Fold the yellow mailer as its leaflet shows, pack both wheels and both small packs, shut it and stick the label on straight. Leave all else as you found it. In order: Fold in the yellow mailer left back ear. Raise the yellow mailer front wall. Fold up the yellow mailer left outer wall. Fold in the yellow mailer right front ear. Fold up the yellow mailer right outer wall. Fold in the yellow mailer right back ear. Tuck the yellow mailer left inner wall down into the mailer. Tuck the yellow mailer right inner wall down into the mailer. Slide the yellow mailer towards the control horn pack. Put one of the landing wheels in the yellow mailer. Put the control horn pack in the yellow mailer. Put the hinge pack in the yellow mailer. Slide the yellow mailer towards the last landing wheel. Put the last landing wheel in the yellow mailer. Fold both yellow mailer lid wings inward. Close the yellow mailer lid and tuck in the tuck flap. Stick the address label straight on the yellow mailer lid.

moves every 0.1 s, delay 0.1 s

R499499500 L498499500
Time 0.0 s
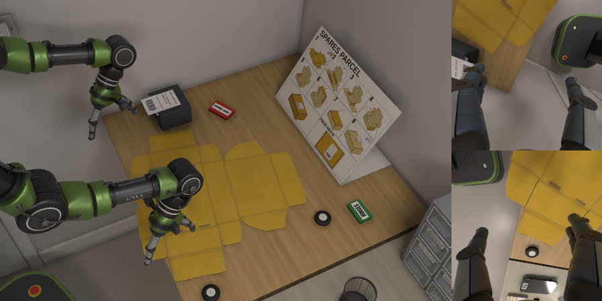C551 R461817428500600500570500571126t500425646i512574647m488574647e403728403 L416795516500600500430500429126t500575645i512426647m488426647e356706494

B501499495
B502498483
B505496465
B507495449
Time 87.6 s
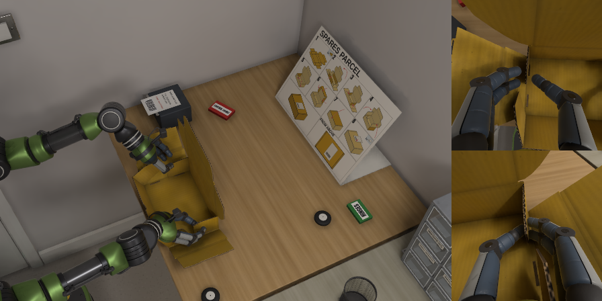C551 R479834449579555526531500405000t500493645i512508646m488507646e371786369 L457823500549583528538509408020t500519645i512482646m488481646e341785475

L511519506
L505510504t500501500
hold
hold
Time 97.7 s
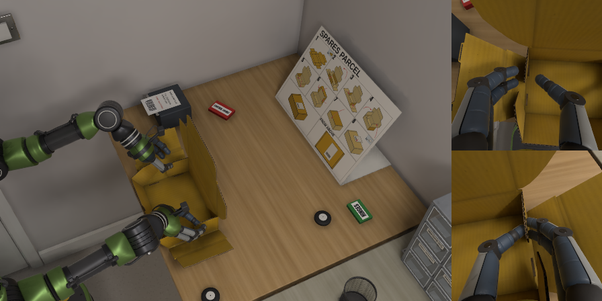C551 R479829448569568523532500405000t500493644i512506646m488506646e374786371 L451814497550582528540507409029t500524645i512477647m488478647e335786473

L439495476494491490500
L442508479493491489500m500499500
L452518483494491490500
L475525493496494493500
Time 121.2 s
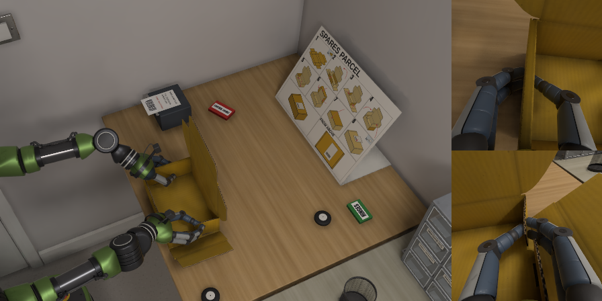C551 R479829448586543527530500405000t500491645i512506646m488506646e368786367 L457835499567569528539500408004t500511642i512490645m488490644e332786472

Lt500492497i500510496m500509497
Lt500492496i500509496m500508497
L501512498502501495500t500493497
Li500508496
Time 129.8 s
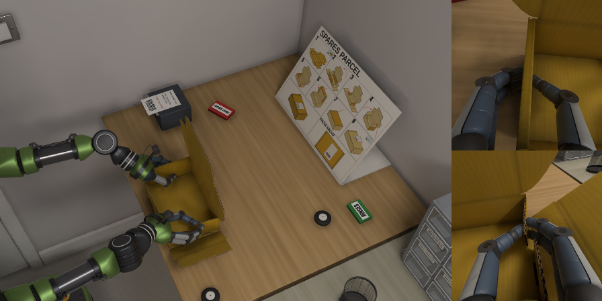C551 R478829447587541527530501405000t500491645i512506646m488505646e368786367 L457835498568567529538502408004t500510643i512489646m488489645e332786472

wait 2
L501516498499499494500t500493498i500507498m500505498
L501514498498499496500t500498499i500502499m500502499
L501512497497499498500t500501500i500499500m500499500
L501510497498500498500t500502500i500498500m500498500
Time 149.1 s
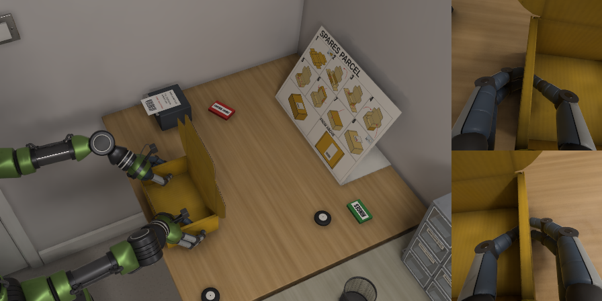C551 R478835448566568530541501409004t500489643i512511645m488511645e375786372 L454836499563571531544500410005t500510643i512489645m488488645e329786471

R499501501501500498500
R499501501
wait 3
B505499501
B513498503
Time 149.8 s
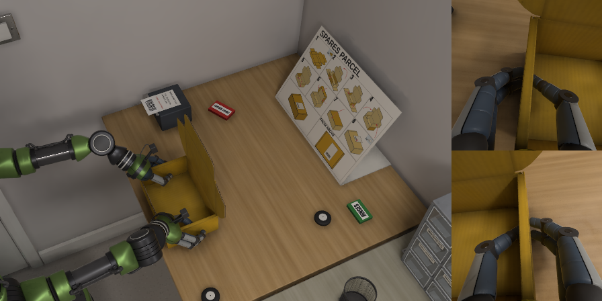C551 R478835448567568531541501409004t500490643i512511645m488511645e375786371 L454835499563571531544500410005t500510643i512489645m488488645e329786471

B522497506
B531497508
B540496511
B548495512
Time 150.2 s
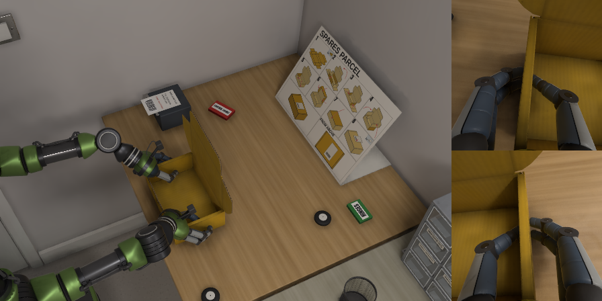C551 R485835452567567532542501409004t500490643i512511645m488511645e382786374 L460835503563570532546500411005t500510643i512488645m488488645e336786473

L501501499 B553493514
Li500508497m500510496 B558493515
B561493517
B564493517
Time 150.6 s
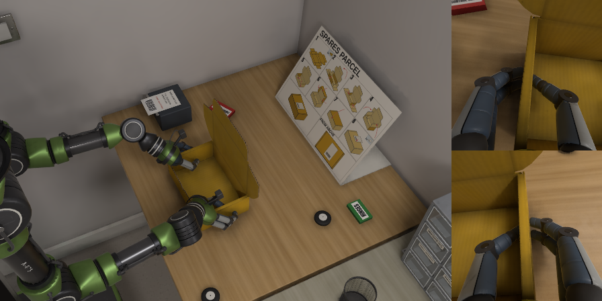C551 R504835465565568534546501411004t500490643i512511645m488511645e404786383 L477835515562571535549500413005t500510643i512488645m488488645e353786480

B564493517
B563493516
B561493516
B557493515
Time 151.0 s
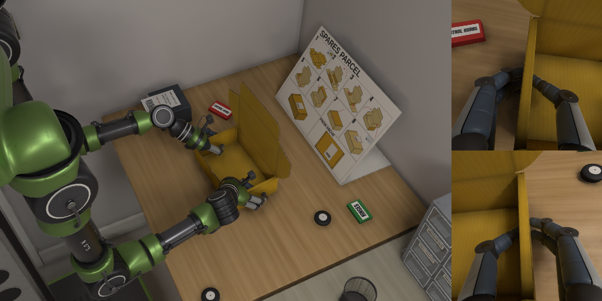C551 R526835481563568537550501413004t500490643i512511645m488511645e430786395 L496835530560571538553500415005t500510643i512488645m488488645e375786490

B552494514
B545495512
B538496510
B529497508
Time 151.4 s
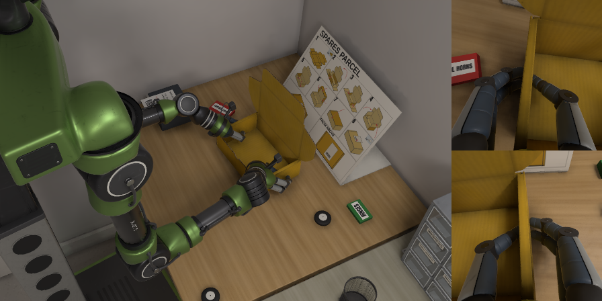C551 R544835496562568540553501415004t500490643i512511645m488511645e451786406 L512835543558571540557500418005t500510643i512488645m488488645e392786498

B520498505
B511499503
hold
hold
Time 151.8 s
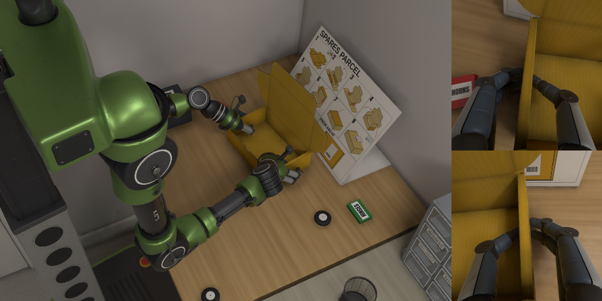C551 R551835503561568541555501416004t500490643i512511645m488511645e460786411 L519835550558571541558500419005t500510643i512488645m488488645e399786502

Rt500508497
hold
hold
R499502500500500500500t500506497i500494498m500494498 L501501499500501500500t500494498i500505498m500507497
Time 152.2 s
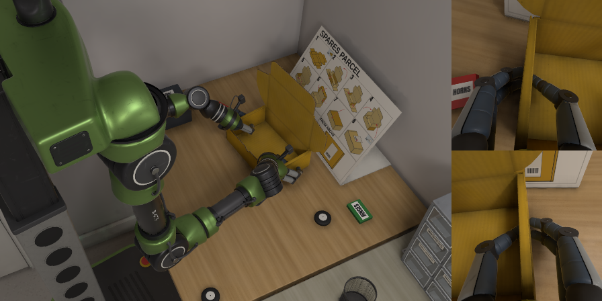C551 R551835503561568541555501416005t500489643i512511645m488511645e460786411 L518835549558571541558500419005t500510643i512488645m488488645e400786502

R500502500499499500500t500502499i500498499m500498499 L501501499t500498499i500502499m500502499
R500502500499499501500t500499500i500501500m500501500 L502501499499502500500t500501500i500499500m500499500
R500502500499499501500t500498500i500502500m500502500 L502502500499502501500t500502500i500498500m500498500
R501503500499500501500t500497500i500503500m500503500 Lt500504500i500497500m500497500
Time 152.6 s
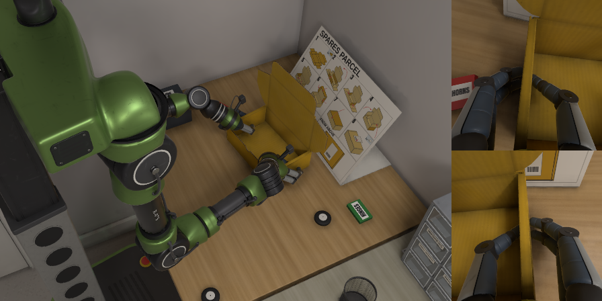C551 R551835502560569540555501417006t500489644i512512645m488512645e461786411 L519835549558571540557500418007t500511643i512487646m488487645e400786502

R501501500498500502500t500495500i500504500m500504500 L502500501499502501500t500505500i500496500m500496500
R500493500496500504500t500484501i500514501m500514501 L502492500498501503500t500514501i500487500m500487500
R499481501495499507500t500477502i500522501m500522501 L501480500496501506500t500514502i500488501m500489501
R496463499493499511500t500473502i500527501m500527501 L498463497493501511500
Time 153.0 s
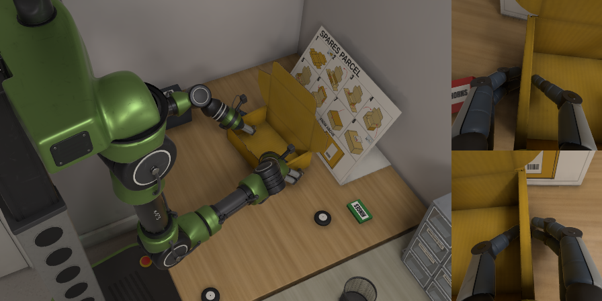C551 R551835503557572539556500417026t500478644i512521646m488521646e462786413 L520835549557573538556500417025t500520644i512479646m488478646e402786503

R493450496491500514500 L493450495491500513500m500496501
R492446488490501515500t500489500 L482442499492500512500t500503500
R494451480489503515500 L468442507t500502500
R499464470490505515500 L451449520500500502500
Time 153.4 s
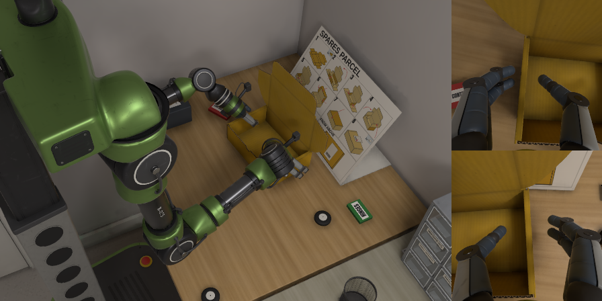C551 R549823502548581533556501417070t500456646i512543647m488543647e465786415 L518823548549581532555499417038t500528645i512473647m488473647e405786505

R506479460491507514500 L438458531504500495500
R516493449491508515500 L432466537506500491500
R525504440490509516500 L435472536507500490500
R536515435489508519500 L451480527506500492500
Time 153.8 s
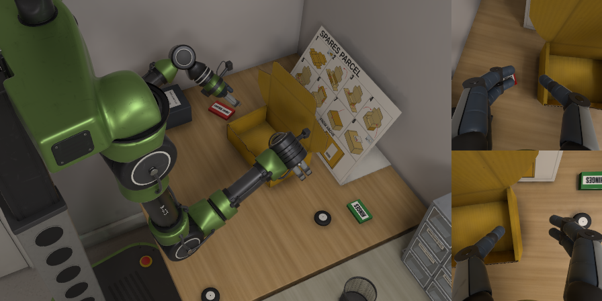C551 R551815488534592520550501413073t500454646i512544647m488544646e471785417 L499807558552579533555499417039t500529645i512473647m488472647e395786500

R544524434488508520500 L470488516
R546536439488507520500 L486495508502499498500
R541542448489505517500
R527534464493503512500 L498499501
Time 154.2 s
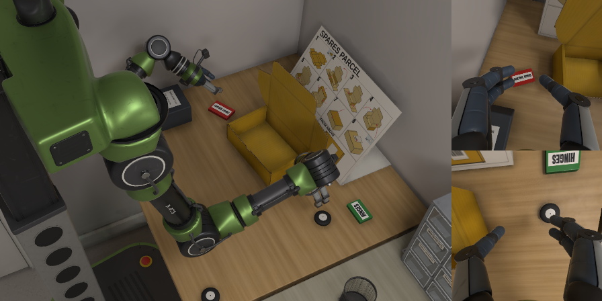C551 R562821470517598508543500410073t500454646i512545647m488545646e482782418 L489803564556575536555500416039t500529645i512473647m488472647e393786497

hold
R503506492498501502500
hold
hold
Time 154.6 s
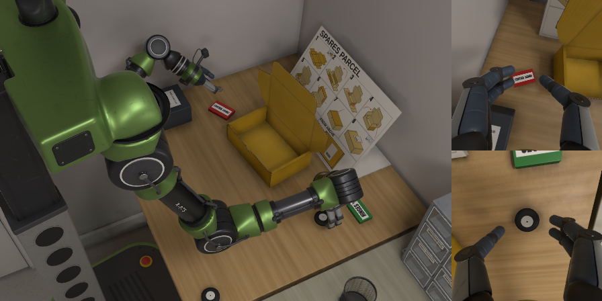C551 R569830461507600502541499409073t500454646i512545647m488545646e490780418 L489802564556574537556500417039t500529645i512473647m488472647e393786497

hold
hold
hold
hold
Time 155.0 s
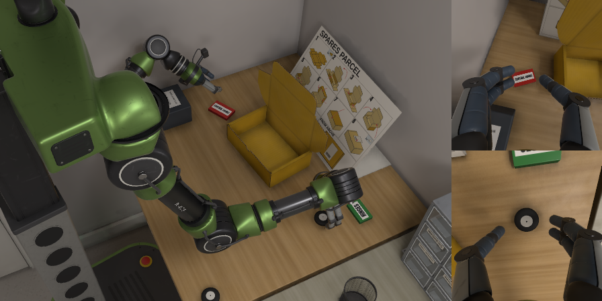C551 R569830461507600501541498409073t500454646i512545647m488545646e490780418 L489802564556574537556500417039t500529645i512473647m488472647e393786497

R499499500 L498500500
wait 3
R500510500t500504500i500496500m500496500
R501519500t500512500i500488500m500488500
R501525500m500488500
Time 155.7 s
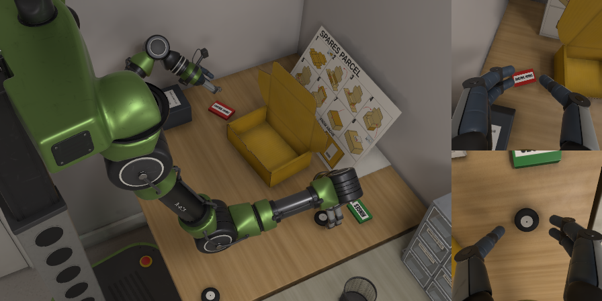C551 R569830461507600501540498409072t500455646i512544647m488544646e490779418 L489803564556574537556500417039t500529645i512473647m488472647e393786497

R501523500t500512500i500488500m500488500
R500516500t500504500i500497500m500497500
Rt500506499i500495499m500496500
Rt500513497i500490498m500490498
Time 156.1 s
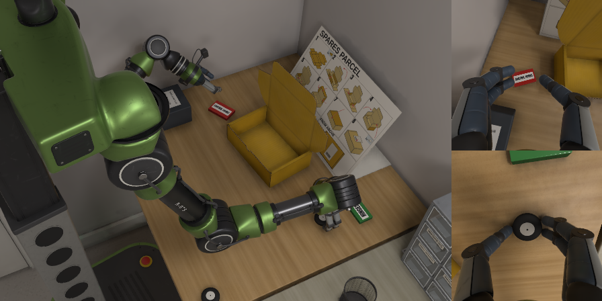C551 R570837461507600501541499409046t500468645i512532647m488531647e491779419 L489803564556574537556500417039t500529645i512473647m488472647e393786497

Rt500520494i500485496m500484496
Ri500485496
Rt500518495i500484496m500484497
hold
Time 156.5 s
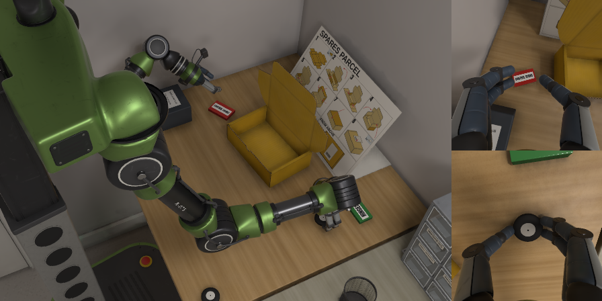C551 R570838461507600501541498409041t500471644i512530646m488530646e491779419 L489803564556574537556500417039t500529645i512473647m488472647e393786497

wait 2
R499489499
R497474500500501499500
R491457508502500497500
R482447518504499493500
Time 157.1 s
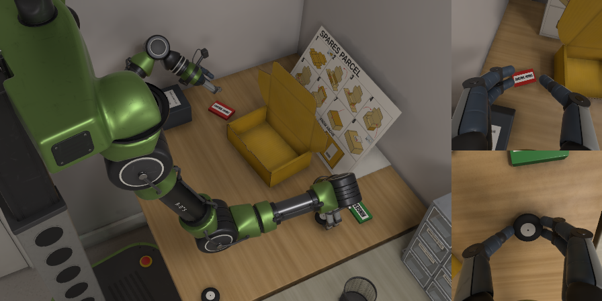C551 R569832462508600501540498408041t500471644i512529646m488530646e490780418 L489803564555575537556500417039t500529645i512473647m488472647e393786497

R468450535507497488500
R457458549509495484500
R449468560510494483500
R445476566509494485500
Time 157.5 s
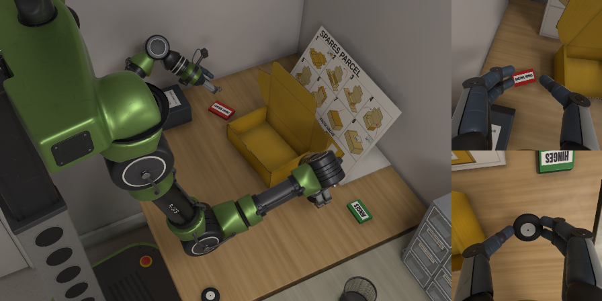C551 R561819473520598509543499410041t500471644i512529646m488530646e482782418 L489803564556574537556500417039t500529645i512473647m488472647e392786497

R443483568507494489500
R442489569505494493500
R442494569503495496500
R442496569502495498500
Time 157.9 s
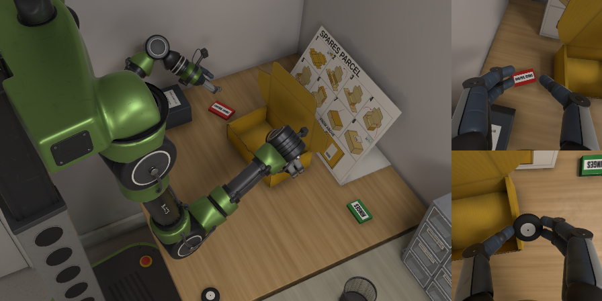C551 R541813497531593517549499413041t500471644i512529646m488530646e469785419 L489803564556574537556500417039t500529645i512473647m488472647e393786497

R441498569502495499500
R443502568501495500500
R452519557498495505500
R465539544494496510500
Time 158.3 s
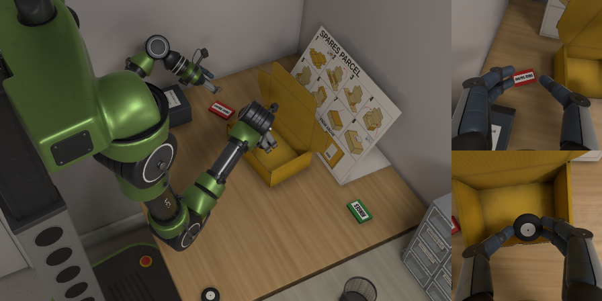C551 R525813516531593519553499415041t500471644i512529646m488530646e468784423 L489803564556574537556500417039t500529645i512473647m488472647e393786497

R481554527491498515500
R493560514490499516500 L500499499
R499551504492500514500
R501538500494500511500
